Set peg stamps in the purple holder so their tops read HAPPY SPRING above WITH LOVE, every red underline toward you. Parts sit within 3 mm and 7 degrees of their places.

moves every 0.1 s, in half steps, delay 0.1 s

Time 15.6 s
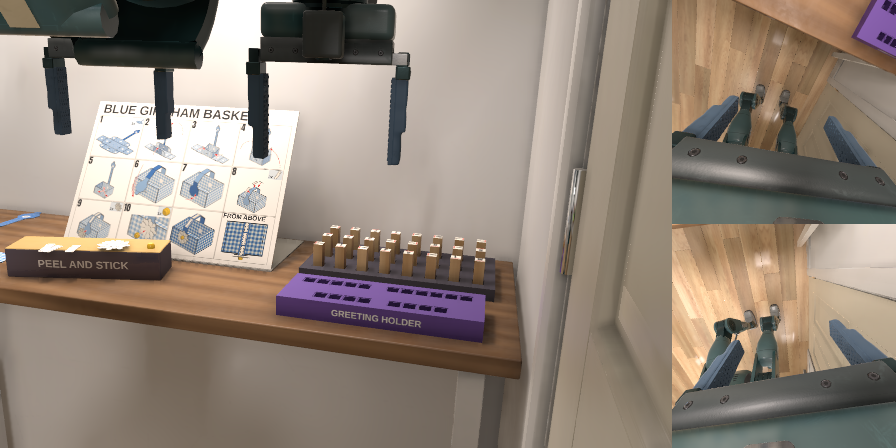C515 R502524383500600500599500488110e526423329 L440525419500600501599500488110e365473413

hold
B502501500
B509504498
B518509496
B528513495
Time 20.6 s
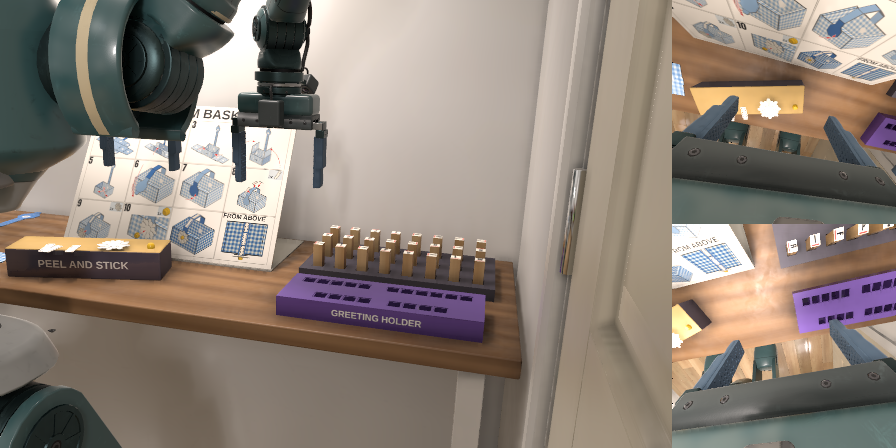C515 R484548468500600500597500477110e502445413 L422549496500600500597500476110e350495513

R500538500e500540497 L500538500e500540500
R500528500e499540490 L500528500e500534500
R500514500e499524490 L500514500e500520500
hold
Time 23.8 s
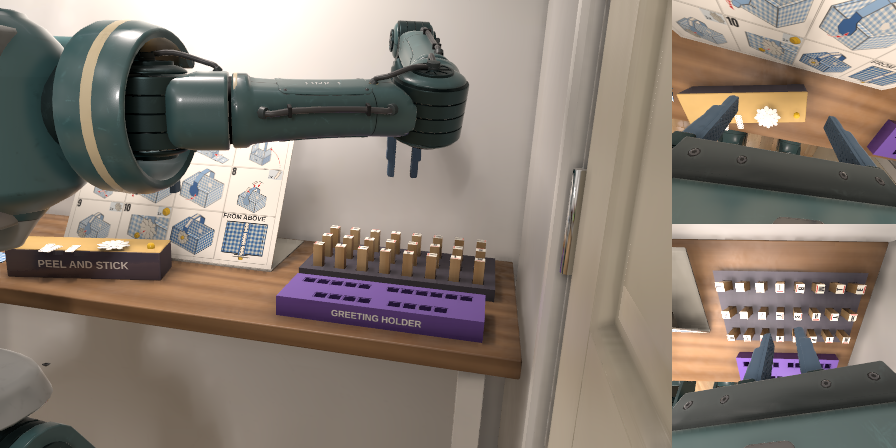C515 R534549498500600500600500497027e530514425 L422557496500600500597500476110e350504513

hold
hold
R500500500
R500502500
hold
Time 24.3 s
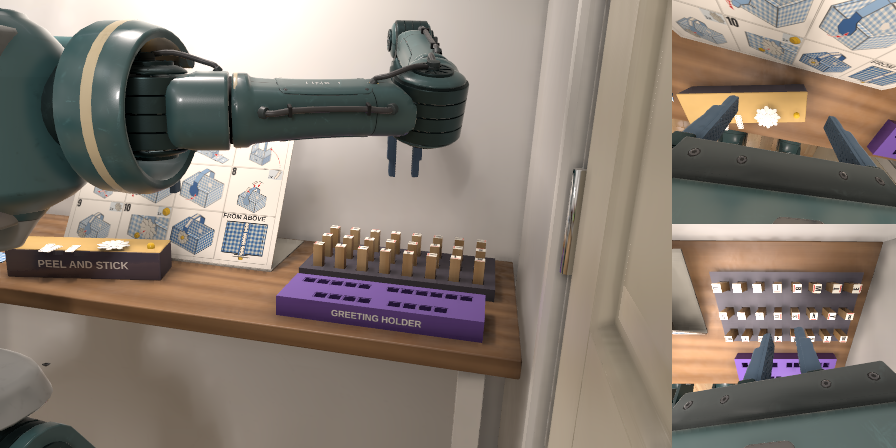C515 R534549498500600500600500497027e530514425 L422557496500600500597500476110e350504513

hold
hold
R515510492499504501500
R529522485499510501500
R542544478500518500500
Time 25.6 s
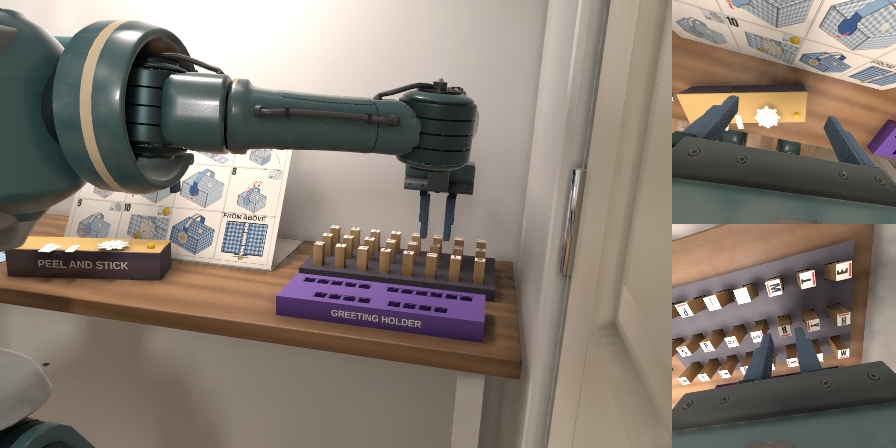C515 R548575490499600500597501475027e531520417 L422557496500600500597500476110e349504513

hold
hold
hold
R500498500
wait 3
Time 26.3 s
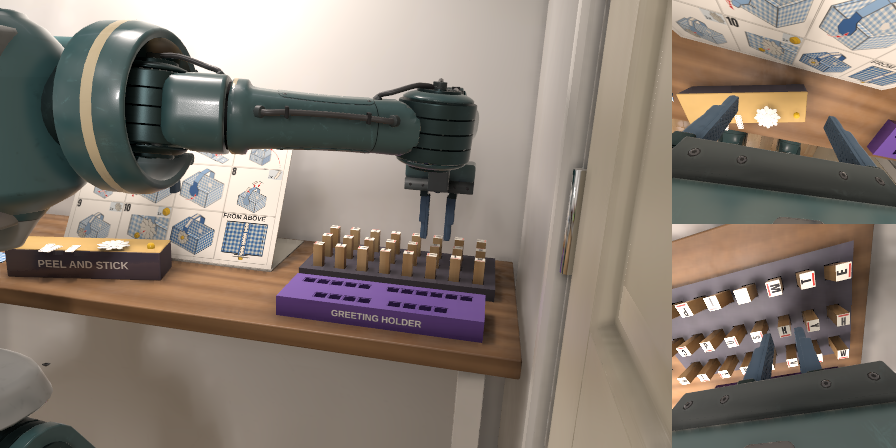C515 R548574490499600500597501475027e531520417 L422557496500600500597500476110e350504513

R500518500
R501536501
R501538501499500499500
R500526500500500497472
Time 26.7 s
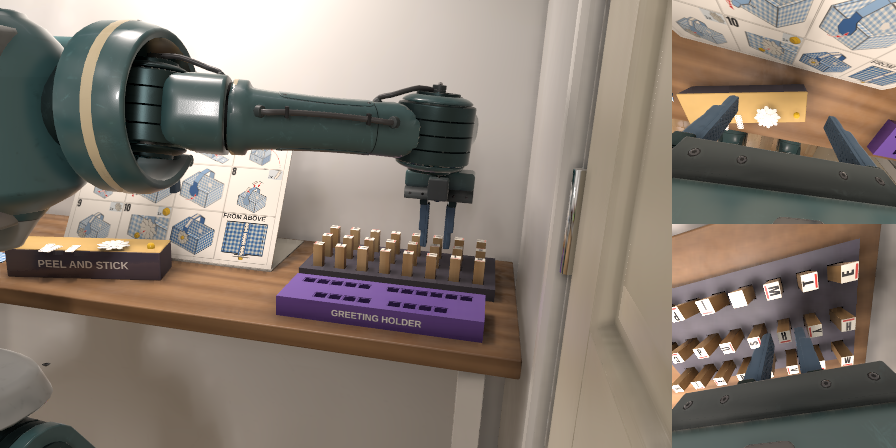C515 R548579490499600500597501475027e531521417 L422557496500600500597500476110e350504513

R500512500
R500504500
hold
R500498500
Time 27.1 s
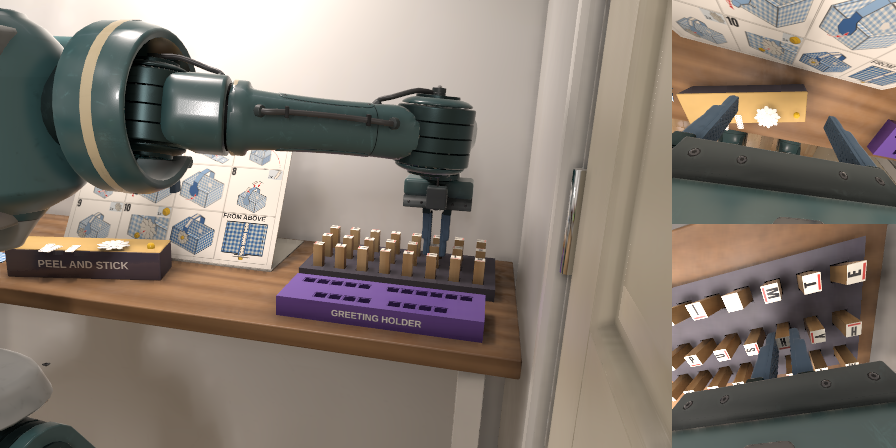C515 R548581490501600500597499475015e531522417 L422557496500600500597500476110e350504513

R500480500
R500456500
R496436498e503478500
R489428494
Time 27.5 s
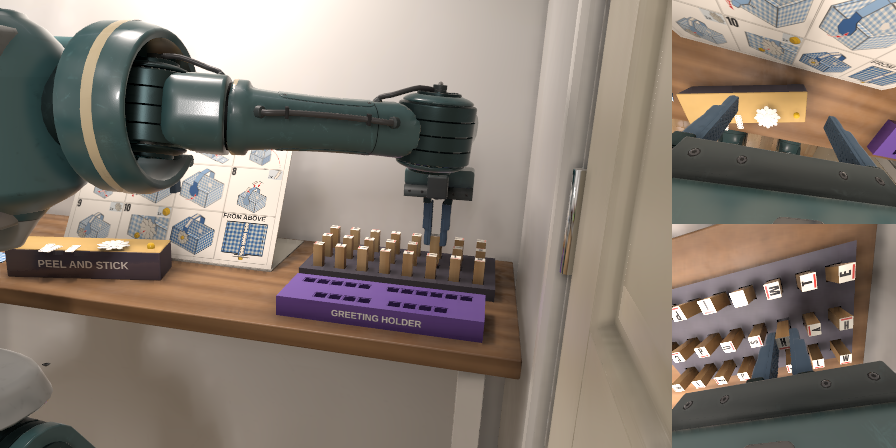C515 R548575490500600500597500475015e531521417 L422557496500600500597500476110e350504513

R466444480
R437468466
R409488453
R390498443
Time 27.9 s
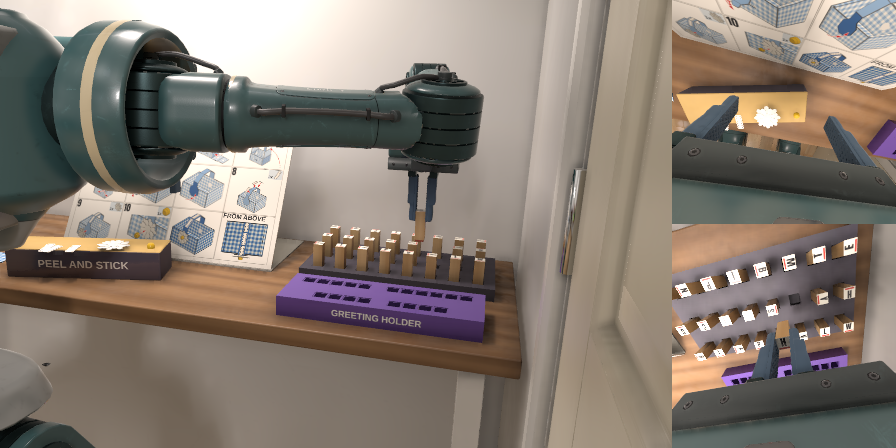C515 R538565485501600500597499475015e532518412 L422557496500600500597500476110e350504513

R383504439
R380506439
R379506437
R384506440
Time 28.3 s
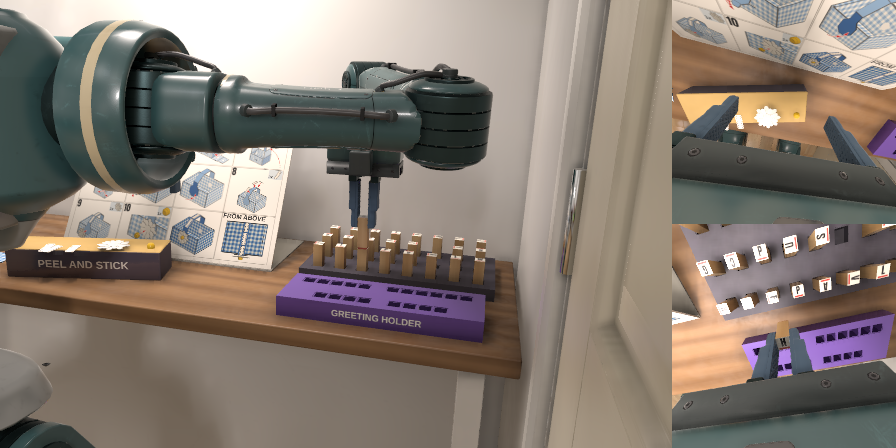C515 R513565473501600500597499475015e531517401 L422557496500600500597500476110e350504513

R408508451
R435510467
R466508483498502504500
hold
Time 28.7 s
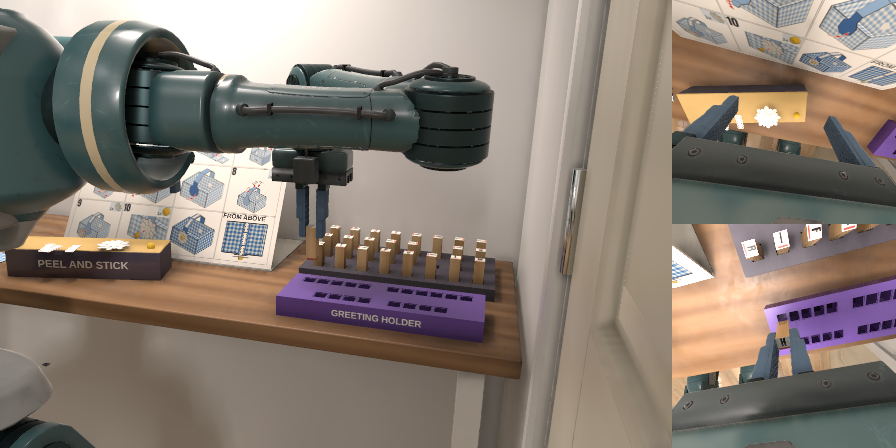C515 R496567464501600500597499475015e531516397 L422557496500600500597500476110e350504513

hold
hold
R501520501
R503540503
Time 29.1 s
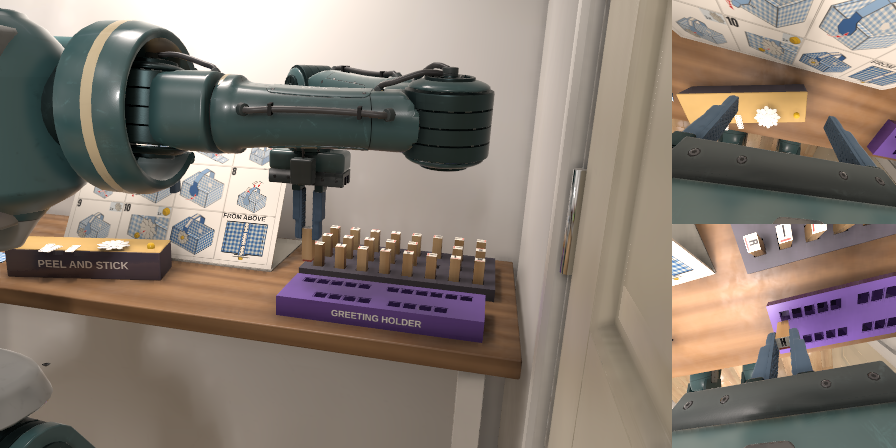C515 R495567463500600500597500474015e531516397 L422557496500600500597500476110e350504513

R503544503
R501538501
R500534500
R499532501
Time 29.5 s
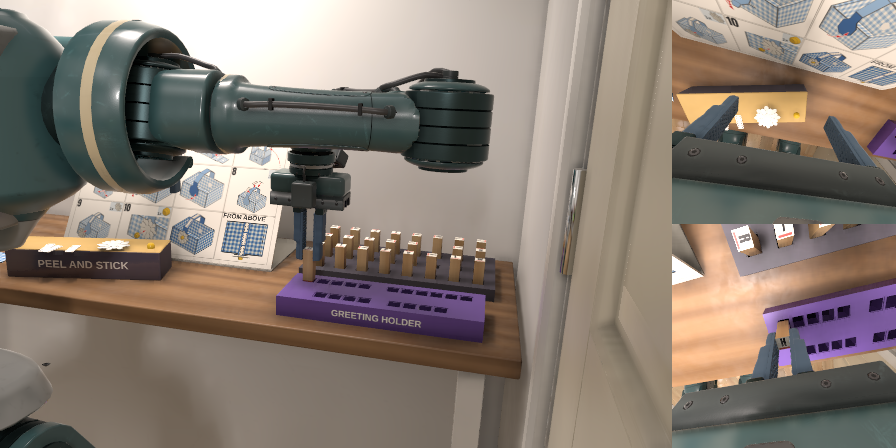C515 R496576464500600500597500474015e531517397 L422557496500600500597500476110e350504513

R499526501
R499518501500500500513
hold
hold
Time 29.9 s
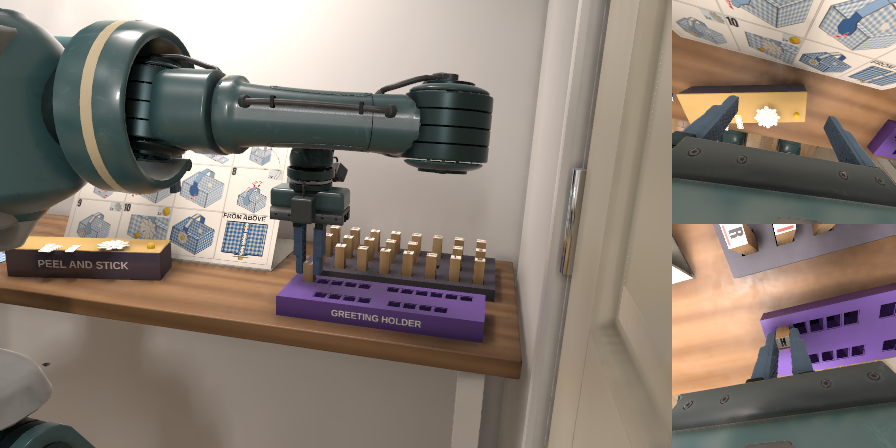C515 R496582464500600500597500474024e531518398 L422557496500600500597500476110e350504513

R500500500
R500496500
R501472499
R506450500500496500500
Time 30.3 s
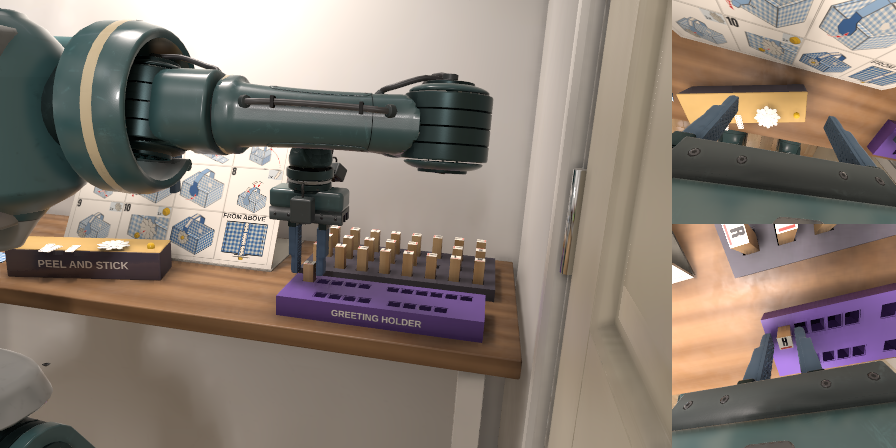C515 R496579464500600500597500474028e531518398 L422557496500600500597500476110e350504513

R519454507500478500500
R539472516500456500500
R564488526500428500500
R582498534500408500500
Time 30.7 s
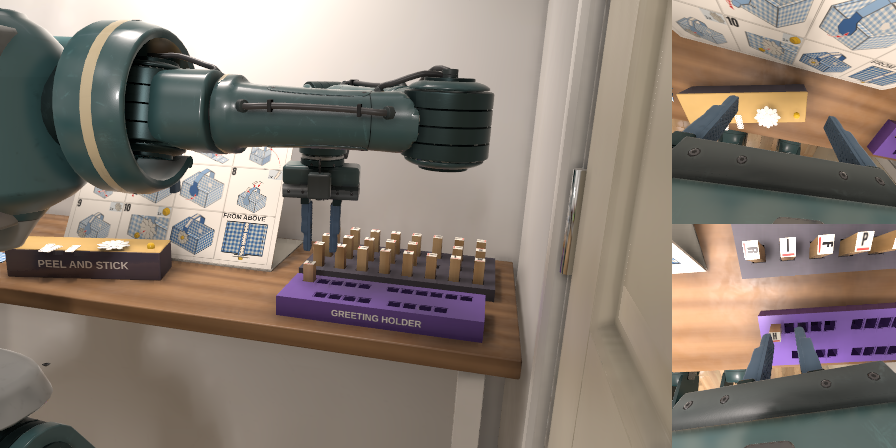C515 R502572466500600500600500497028e531517397 L422557496500600500597500476110e350504513

R589502536500400500500
R587504537500398497500
R587504537500398497500
R586504536501398499500
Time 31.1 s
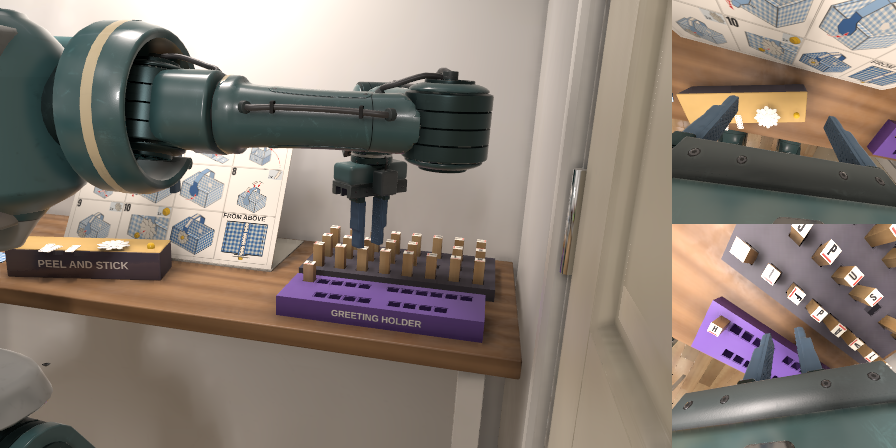C515 R523573475500600500569500572028e531518400 L422557496500600500597500476110e350504513

R575506529501414499500
R555508523501436499500
R532506514500462497500e501496513 Le501500499
R511504506
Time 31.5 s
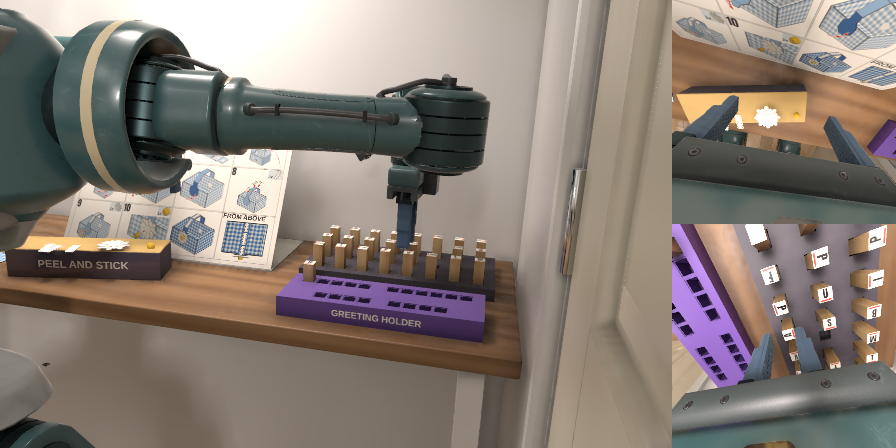C515 R535574479499600500529500596028e532519404 L422557496500600500597500476110e350504513

R501500501501496499500
hold
hold
R501520499
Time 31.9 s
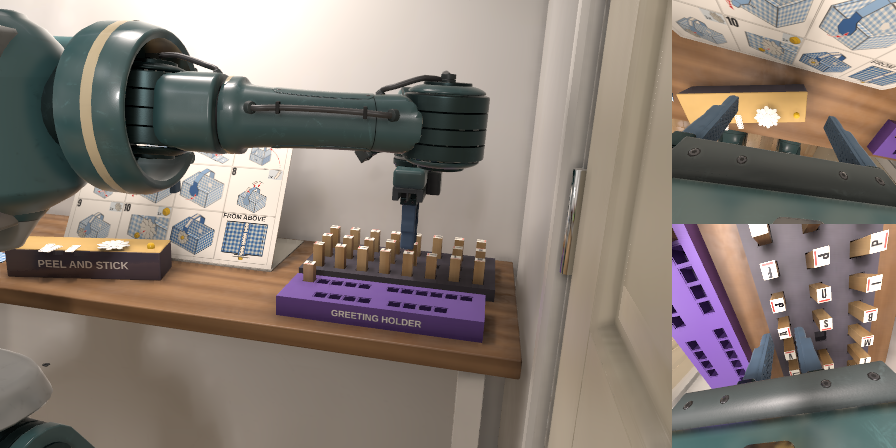C515 R536574480500600500525500597028e532518405 L422557496500600500597500476110e350504513

R503538500
R503538500
R500526500500500500472
R500512500
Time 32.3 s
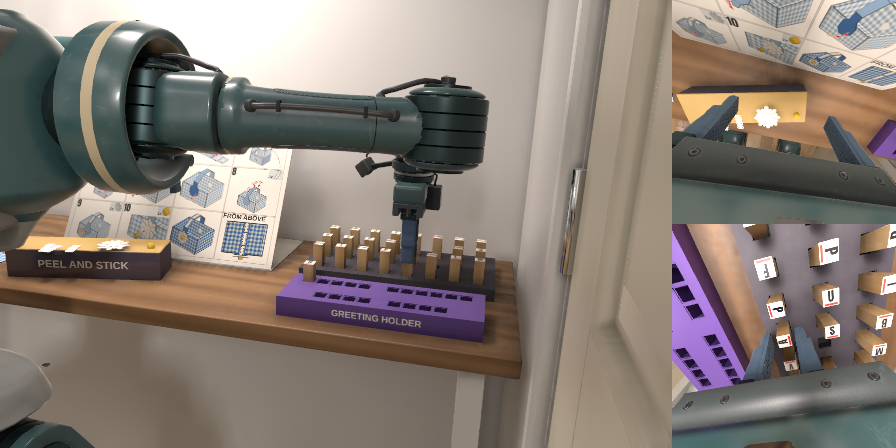C515 R536581479500600500525500597028e532519405 L422557496500600500597500476110e349504513

R500504500
hold
R500498500
R500480500
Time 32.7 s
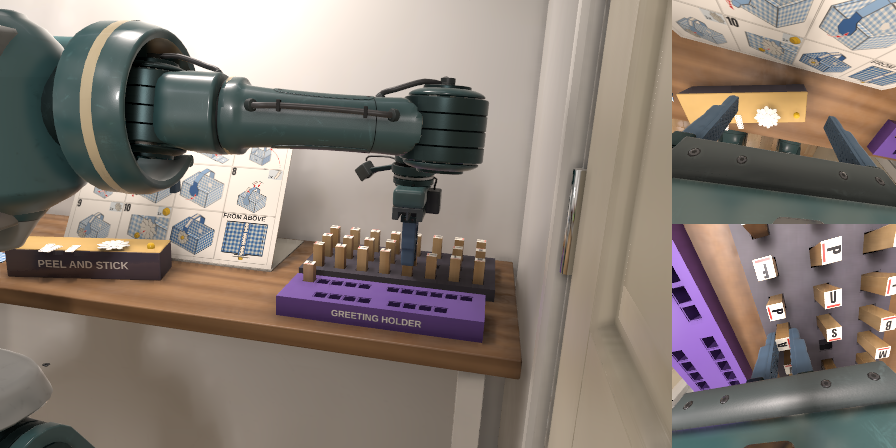C515 R536582480500600500525500597015e532519405 L422557496500600500597500476110e350504513

R500456500500502500500
R497436497500516500500
R493428495500534500500
R485446492500548500500
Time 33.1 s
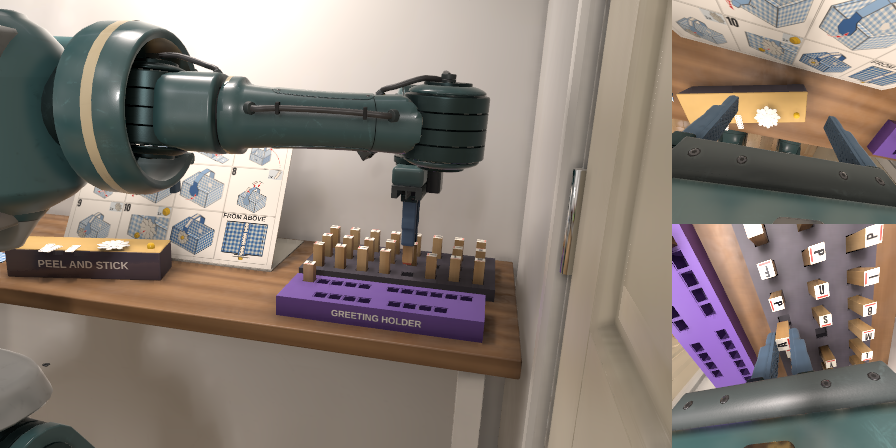C515 R535569479500600500537500593015e532518404 L422557496500600500597500476110e350504513

R478468490499560501500
R471486486499576501500
R463496482500592500500
R460500480501598501500
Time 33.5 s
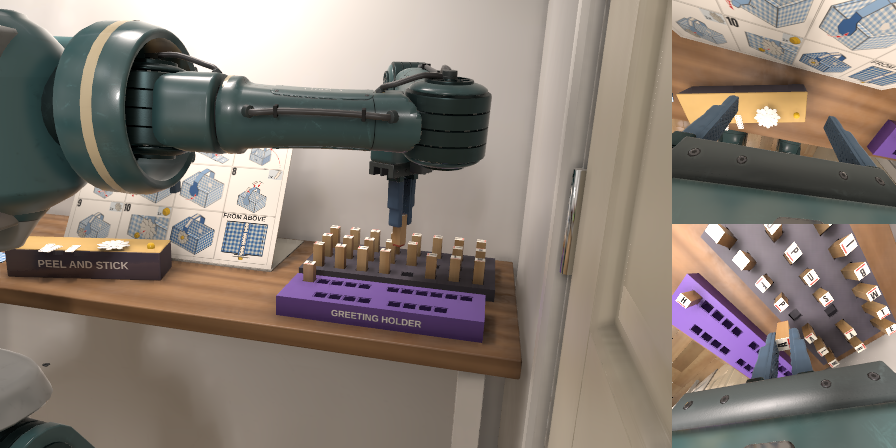C515 R529565476501600500581500559015e531517402 L422557496500600500597500476110e350504513

R460502480501600501500
R461502481500600503500
R461502481499600501500
R461502481499600501500
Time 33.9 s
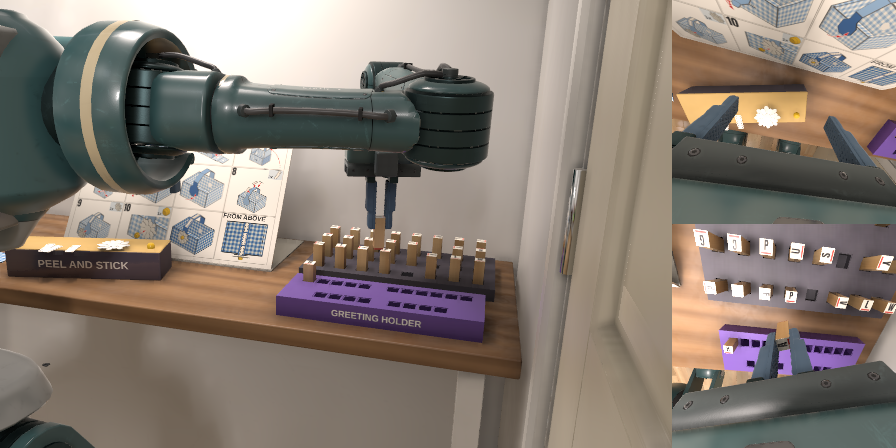C515 R521565472500600500599500489015e531517398 L422557496500600500597500476110e350504513

R461502481500598500500
R461502481501600501500
R461500481501600501500
R460502480500600503500
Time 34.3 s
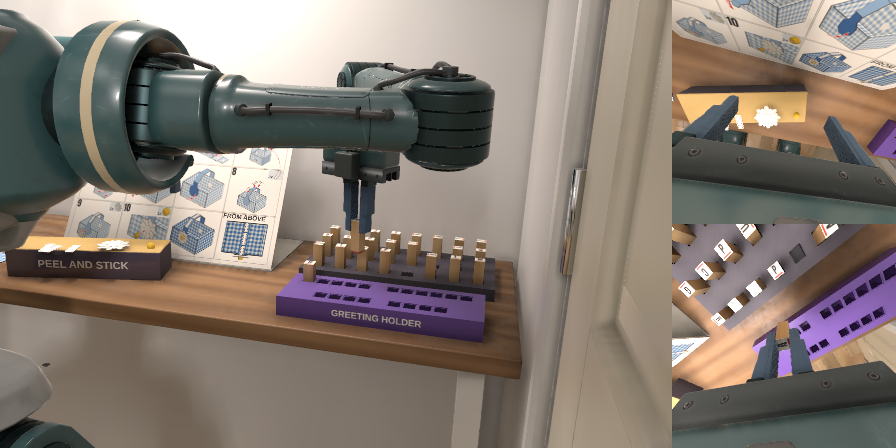C515 R512565468500600500566500425015e530516395 L422557496500600500597500476110e350504513

R460502480499600501500
R461502481500600500500
R463502482500596500500
R471504486501578501500
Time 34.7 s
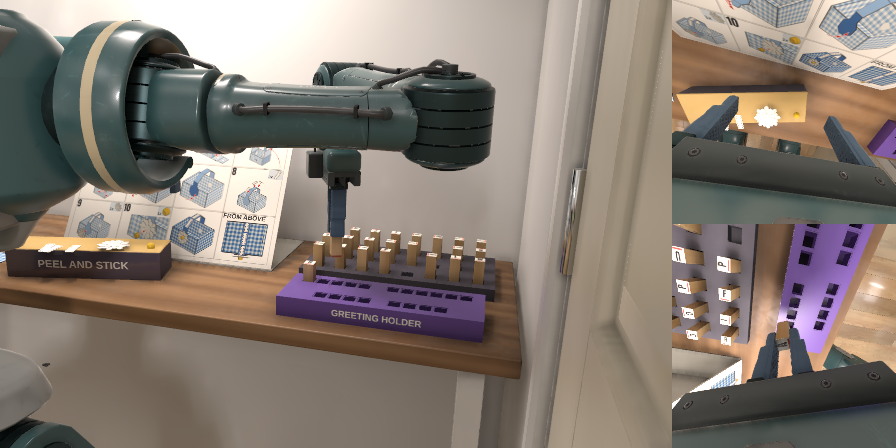C515 R505566464501600500508500400015e530516394 L422557496500600500597500476110e350504513

R479506489501554501500
R489504494499528501500
hold
hold
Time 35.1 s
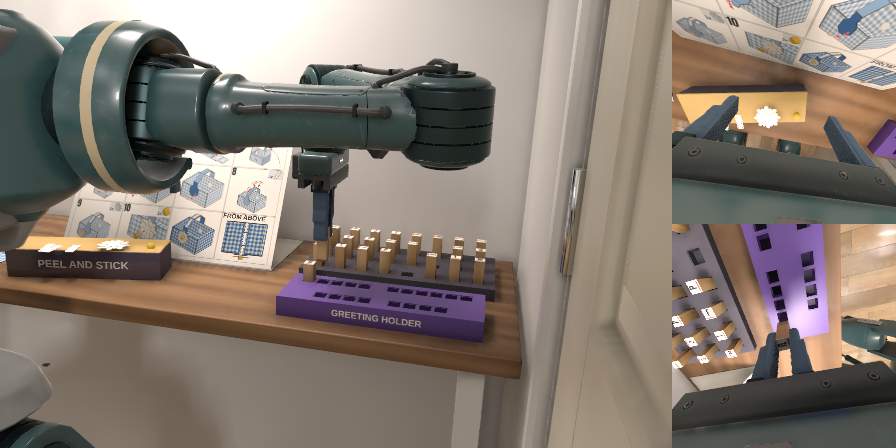C515 R501567462500600500474500404015e530516393 L422557496500600500597500476110e350504513

hold
R501522501
R503542503
R503546503
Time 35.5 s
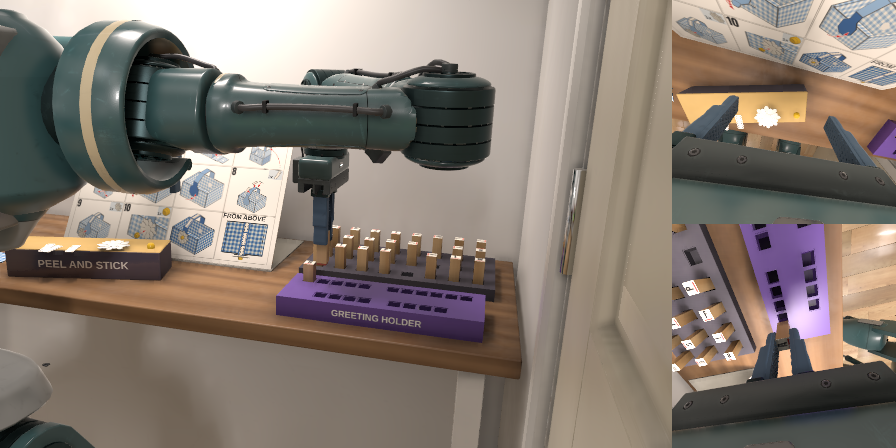C515 R501571462500600499474499403015e530516394 L422557496500600500597500476110e349504513

R501538501
R500534500
R500532500
R500526500
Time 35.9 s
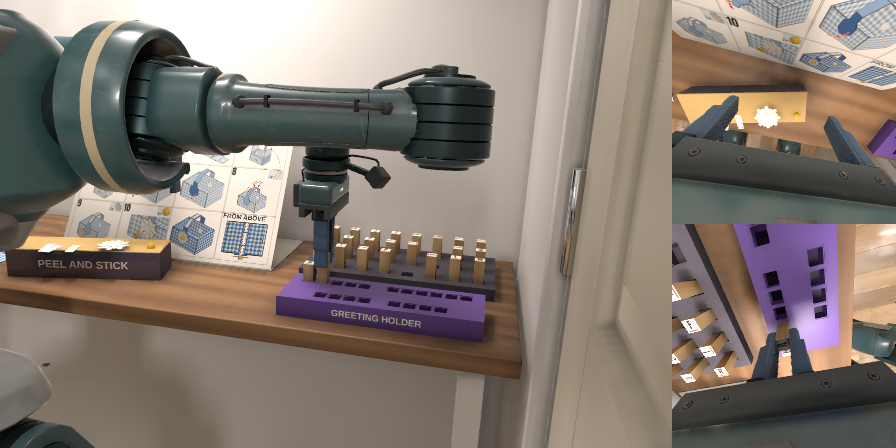C515 R501578463500600499474499403015e530516394 L422557496500600500597500476110e350504513

R499516501503500500513
R500508500
R500502500500500500500
R500500500
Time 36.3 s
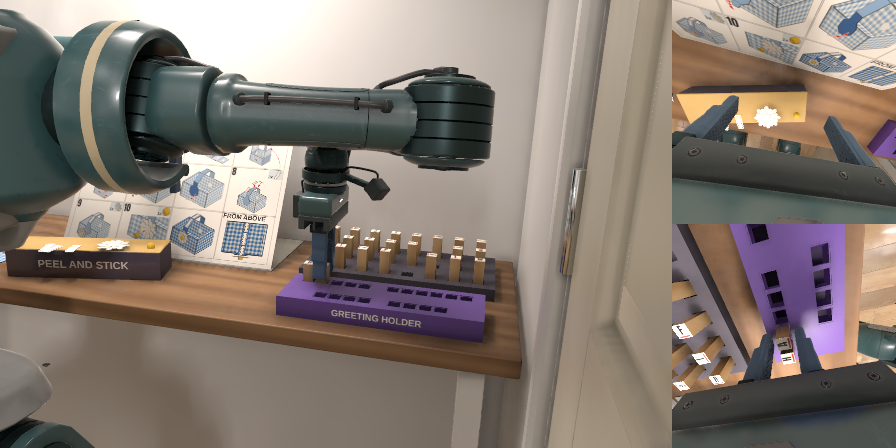C515 R501582463500600501474501403028e530517394 L422557496500600500597500476110e350504513

R500496500
R500472500
R503450503
R513454523
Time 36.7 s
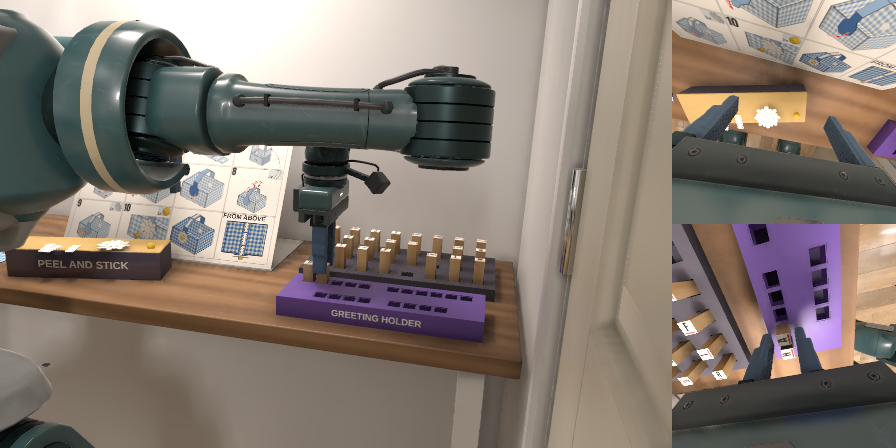C515 R501577463500600500474500403028e530516394 L422557496500600500597500476110e350504513

R524472548
R537488580
R548496604
R554502613
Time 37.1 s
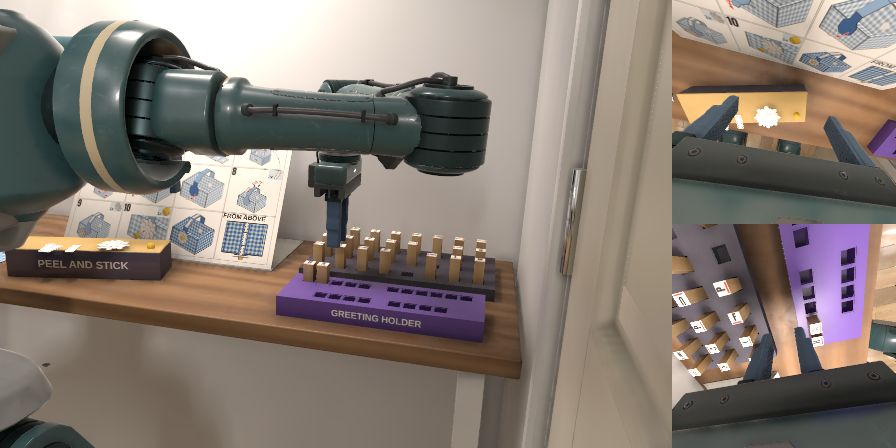C515 R508572476499600500474500403028e531519402 L422557496500600500597500476110e350504513

R555502615e495516596
R555504615
R555504612
R544508587
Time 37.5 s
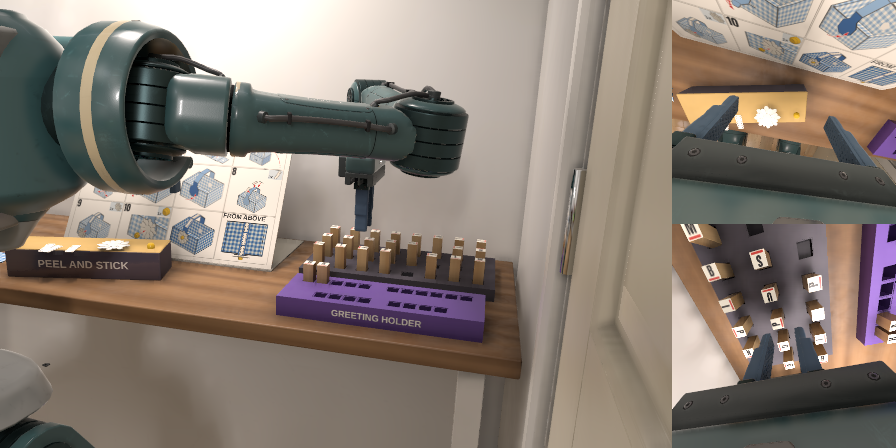C515 R519573500499600499474499403028e530523424 L422557496500600500597500476110e350504513

R531508561
R515506532
hold
hold
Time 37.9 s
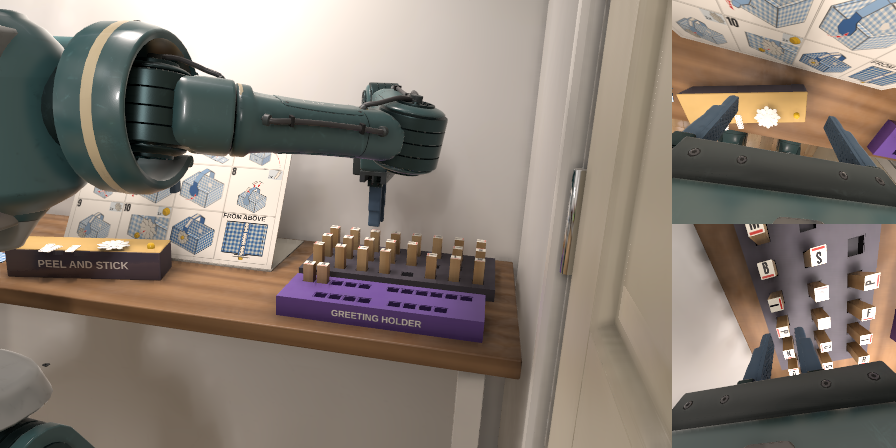C515 R524574511499600499474499403028e526525436 L422557496500600500597500476110e350504513

R501500499501498499500
hold
hold
R499522501
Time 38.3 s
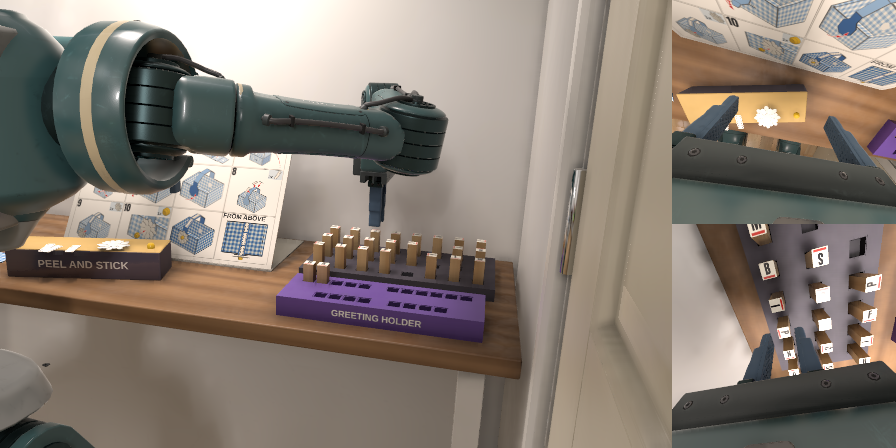C515 R525574511500600500475500403028e527525436 L422557496500600500597500476110e350504513

R500540503
R500538503
R500526500500500500472
R500514500
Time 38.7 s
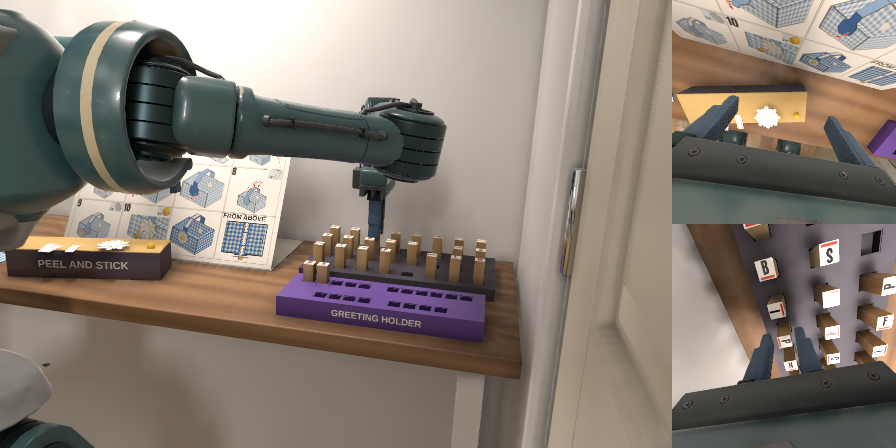C515 R525581511500600500475500403027e526527436 L422557496500600500597500476110e350504513

hold
R500500500
R500496500
R500478500
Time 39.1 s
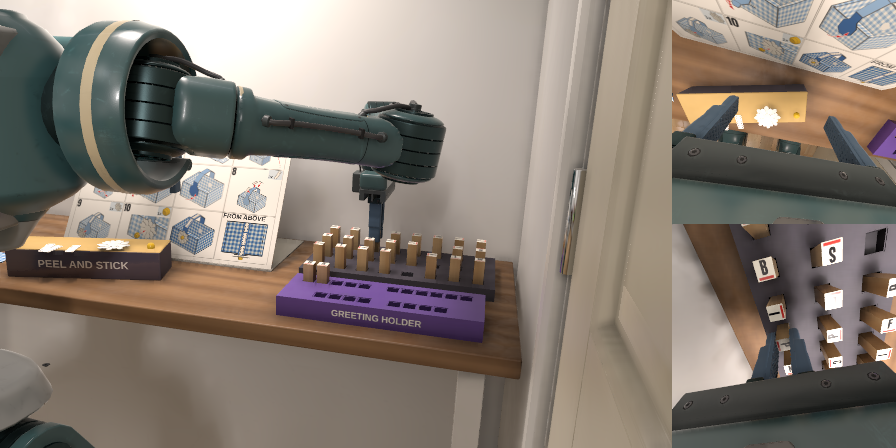C515 R525582511500600500475500403015e526528436 L422557496500600500597500476110e349504513

R500456500500498500500
R499438496500482500500
R496428490499466499500
R493444480499452499500
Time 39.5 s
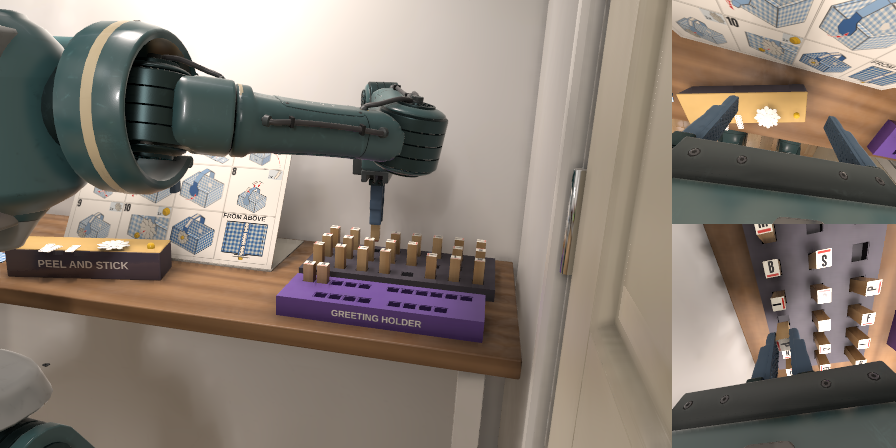C515 R524572511500600500484500401015e527525436 L422557496500600500597500476110e349504513

R489466470500440500500e511480471
R485486457500424500500
R482496447500410500500
R480502442497402500500
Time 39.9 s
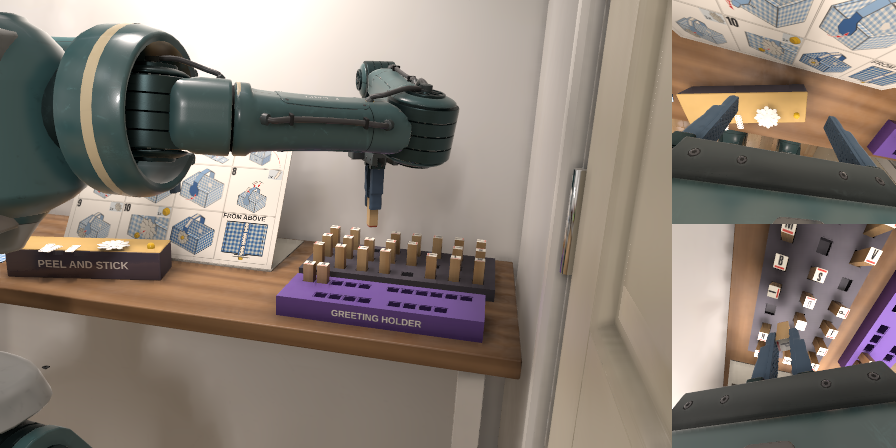C515 R522565503500600501533500406015e529521431 L422557496500600500597500476110e350505513

R480502442497402500500
R479502444500402500500
R479502444500402500500
R479502444497402500500
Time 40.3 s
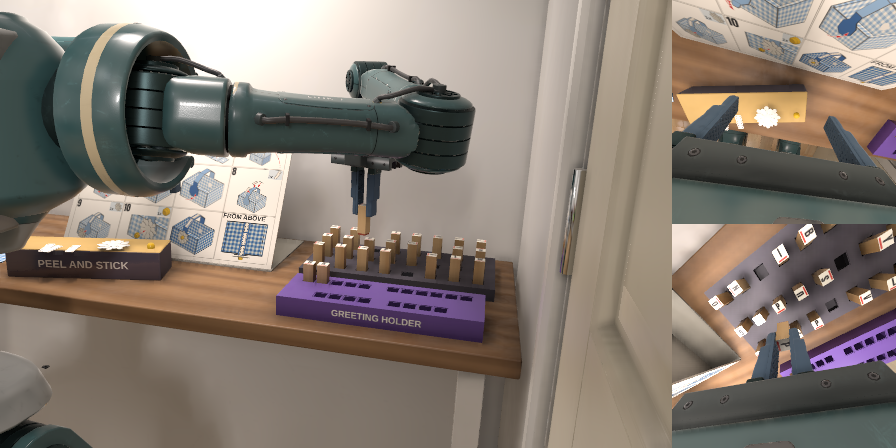C515 R517565491500600501588500452015e531521419 L422557496500600500597500476110e349504513

R480502445497402500500
R480502445500402500500
R479502444500402500500
R479500444500400500500
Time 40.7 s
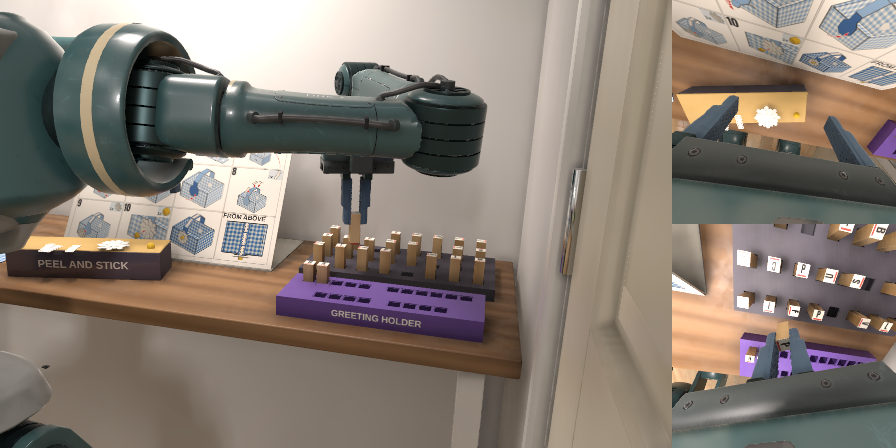C515 R512566477500600501595500532015e532519405 L422557496500600500597500476110e349504513

R480502445499402501500
R480502445497402500500
R480502445499404499500
R485504457500424500500
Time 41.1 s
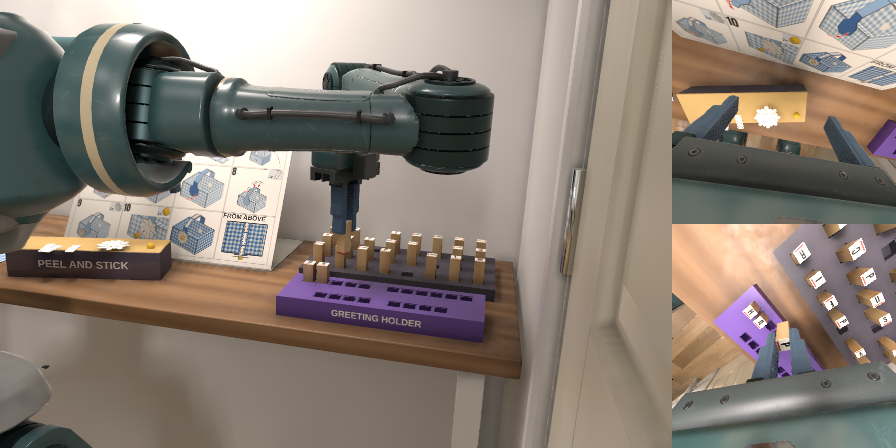C515 R508566465500600500549500587015e530516394 L422557496500600500597500476110e349504513

R490506471500448500500
R495504486500472500500
hold
R500500500
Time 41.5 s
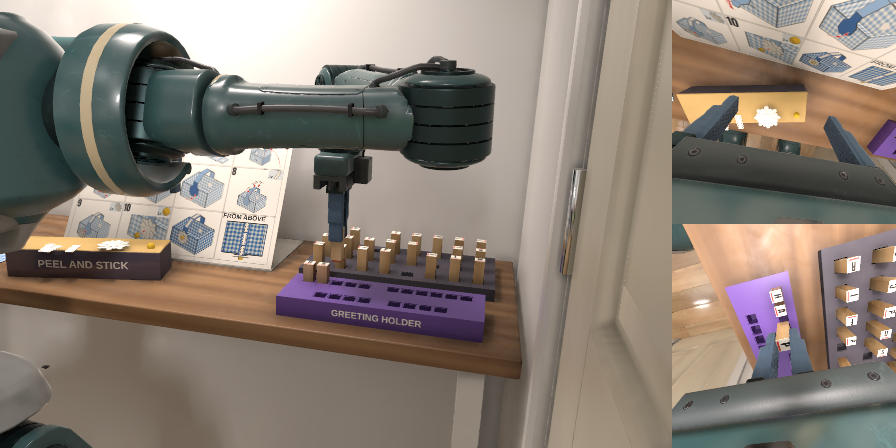C515 R507567461500600500526500597015e529515390 L422557496500600500597500476110e349504513

hold
R500504500
R500522500
R501540499
R501544499
